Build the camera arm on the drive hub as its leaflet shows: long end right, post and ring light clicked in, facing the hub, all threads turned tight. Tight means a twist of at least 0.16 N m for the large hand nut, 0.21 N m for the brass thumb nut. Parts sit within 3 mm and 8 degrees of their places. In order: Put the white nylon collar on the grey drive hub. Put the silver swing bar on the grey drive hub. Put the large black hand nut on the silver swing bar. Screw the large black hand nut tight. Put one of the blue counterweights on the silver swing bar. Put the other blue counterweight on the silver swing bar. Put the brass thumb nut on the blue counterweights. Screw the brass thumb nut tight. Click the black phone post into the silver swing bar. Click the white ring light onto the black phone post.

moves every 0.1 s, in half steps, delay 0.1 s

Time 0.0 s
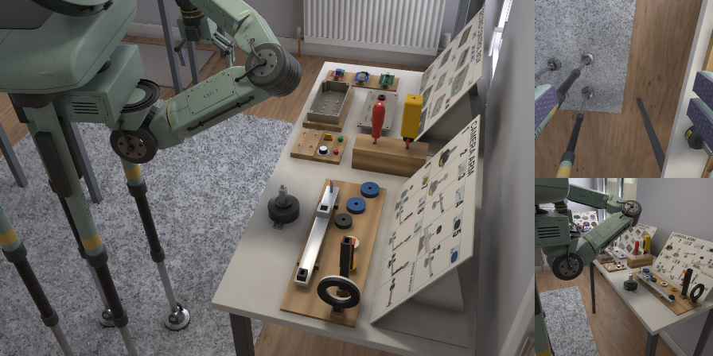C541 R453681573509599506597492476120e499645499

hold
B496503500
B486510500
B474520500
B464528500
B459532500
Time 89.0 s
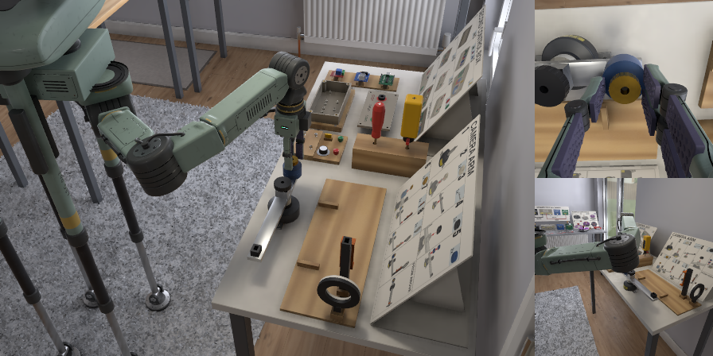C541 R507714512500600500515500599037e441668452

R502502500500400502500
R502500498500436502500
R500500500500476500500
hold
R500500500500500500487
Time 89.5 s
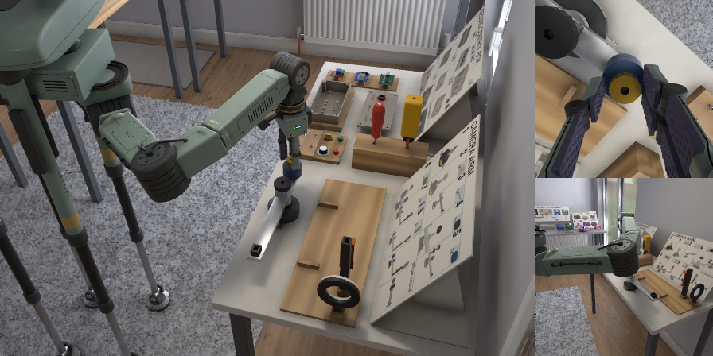C541 R507714512500600500467500594037e442672452

hold
hold
hold
hold
hold
R500500500500508500494
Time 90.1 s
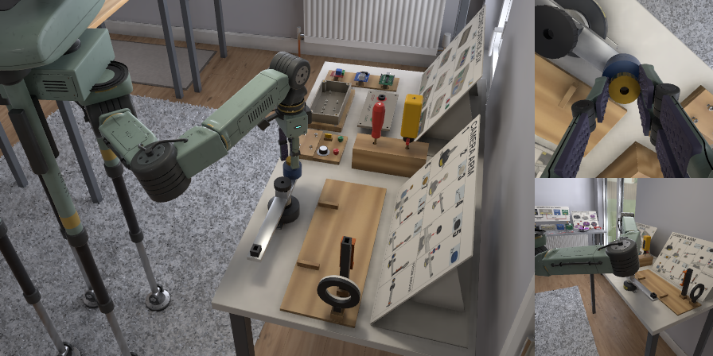C541 R507714512500600500467500594028e442672452

R500500500500546500500
R498500500500588500500
R498500500500606500500
R500500500500610500500e490464504
R500500500500610500500
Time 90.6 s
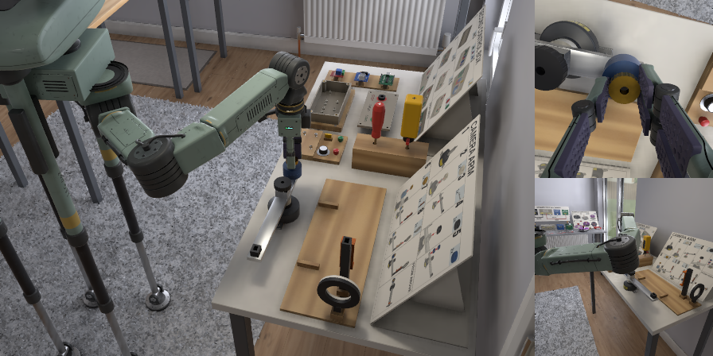C541 R507714512500600500531500595028e440666452

R500500500500612500500
R498500500500610500500
R498500500500610500500
R500500500500610500500
R500500498498612500500e498484504
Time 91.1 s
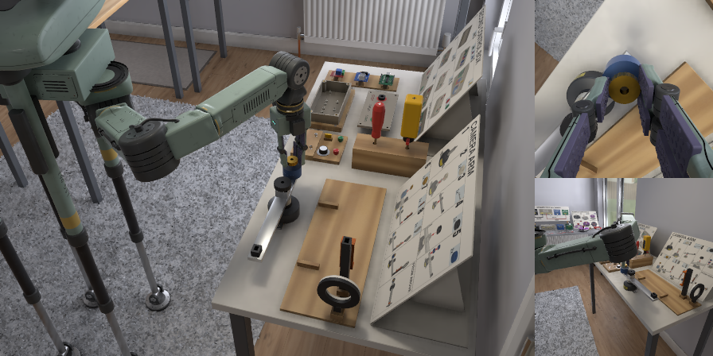C541 R507714512500600500598500521028e438657454

R500500498500610500500e500498500
R500502500500610500500e500496502
R500500500500612500500e502504500
R500500500500610500500
R500500500500612500500e502498502
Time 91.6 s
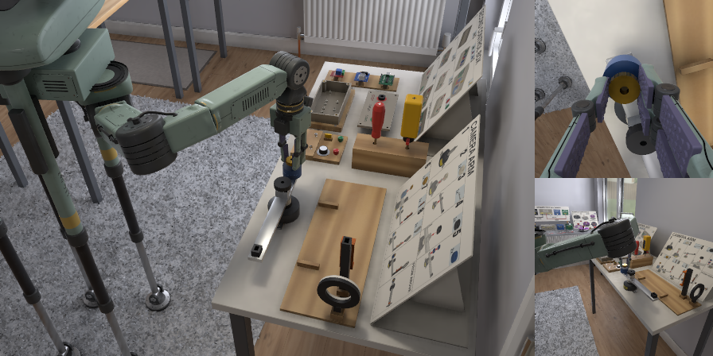C541 R507714512500600500567500426028e437656454

R500500498500610500500e502504500
R500502500500610500500e500496502
R500502500500610500500e502504500
R500502500500610500500
R500500498502612500500e502508498
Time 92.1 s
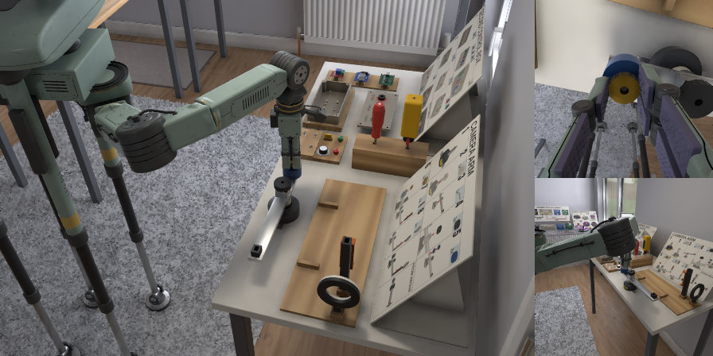C541 R507715512500600499471499404028e438655454

R500500498502610500500e500508496
R500500500500610500500e502506498
R500502500498614500500e502502500
R500500500500612500500
R500500498500610500500e496490502
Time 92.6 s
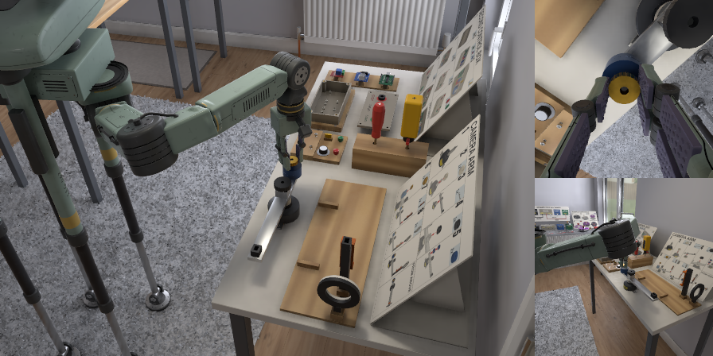C541 R507715512500600499402500478028e437655454

R500500498500602500510e500502500
R500500500500562500509
R500500500500524500500
hold
hold
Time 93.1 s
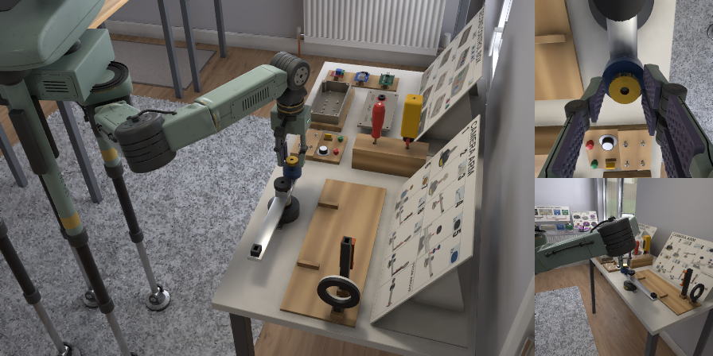C541 R507715511500600500407500537037e437655454

hold
R500500500500452500500
R500500500500406500500
R500500500500390500500e512538493
R500500502500390500500
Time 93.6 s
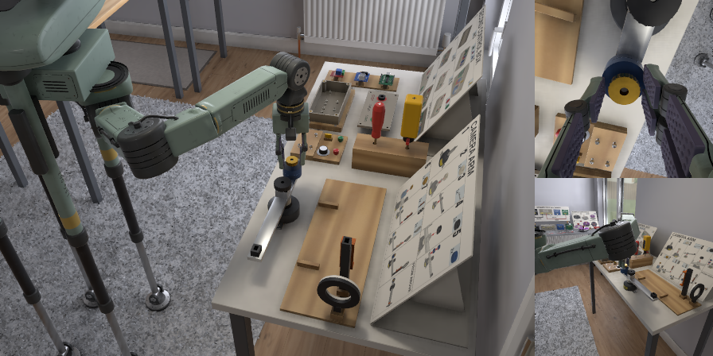C541 R507715511500600500402500483037e438660453

R500500502500390500500
R500500502500390500500
R500500500500388500500
R500500500500388500500
R500502500498388500500e502504500
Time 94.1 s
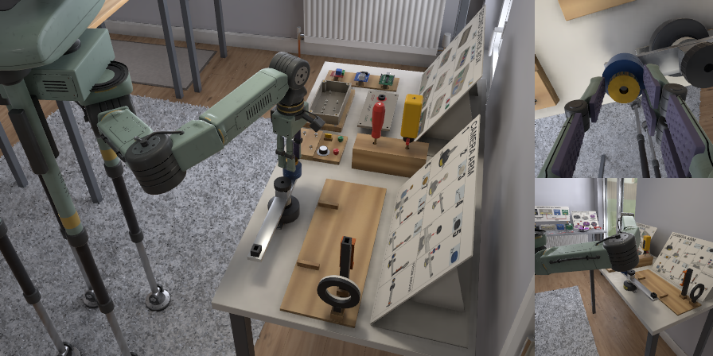C541 R507714512500600500465500406037e441668452

R500502500500388500500
R498500500500390500500
R498500500500390500500e498490502
R500500500500392500500
R500498498500390502500
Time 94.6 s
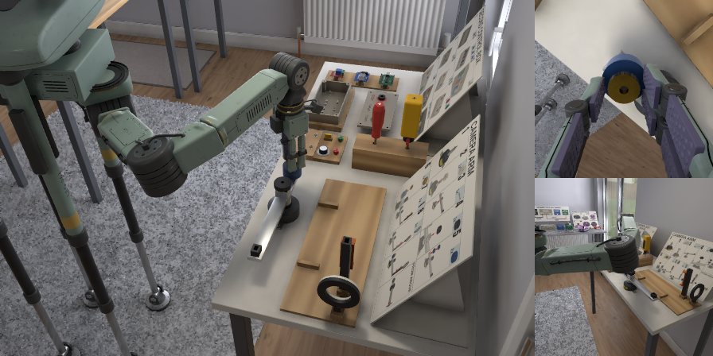C541 R507715512500600500564500423037e441668452

R500500500500390502500e500498500
R500500500500390500500e494484500
R498498500500388500500
R500500500500388500500e500500500
R502502500500390500500e496492500
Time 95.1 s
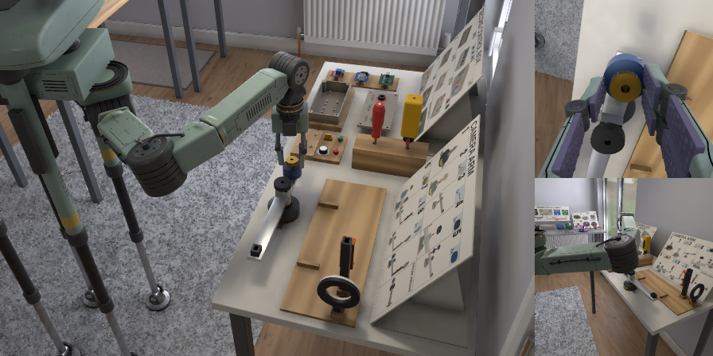C541 R507715512500600500599500516037e441668452

R500500498500390500500
R500500498500390500500e502512498
R502500500500392500500e500492502
R500500500500392502500
R500500500500390502500e502504500
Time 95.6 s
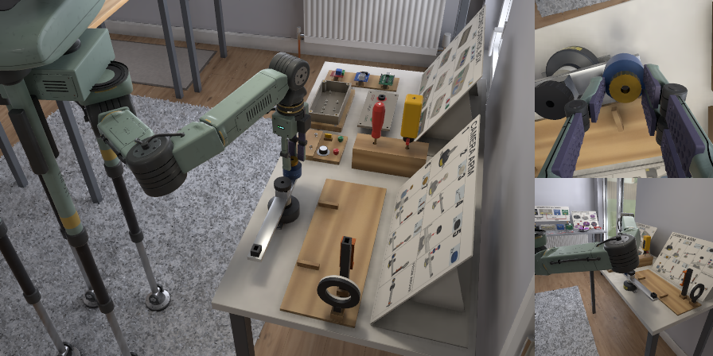C541 R507715511500600500536500593037e441668452

R502500500500390500500e498488502
R500500500500398500500
R498500500500434500500
R500500500500478500500
hold
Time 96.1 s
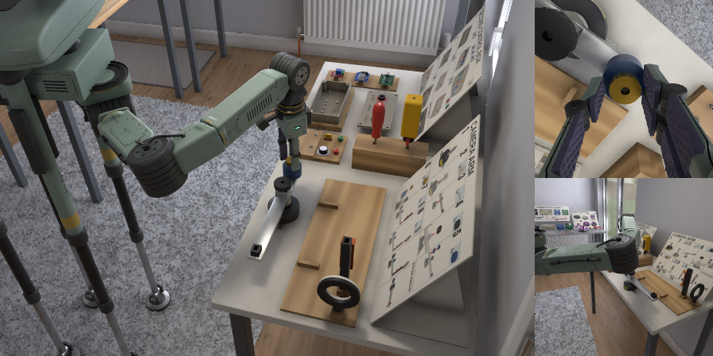C541 R507715511500600500467500594037e441669452

R500500500500500500487
hold
hold
hold
hold
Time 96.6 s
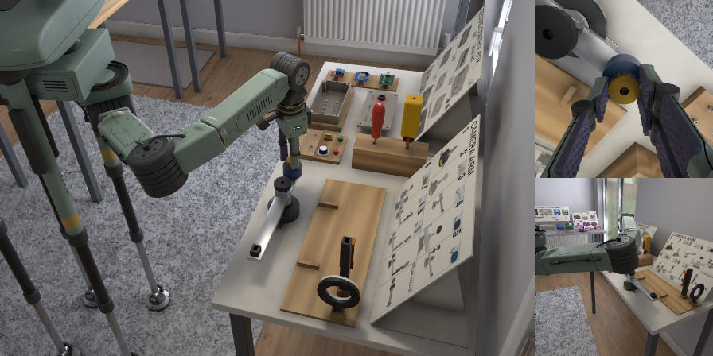C541 R507715511500600500466500594028e441669452

hold
R500500500500508500494
R500500500500548500500
R500500500500588500500
R500500500500606500500
R500500500500612500500
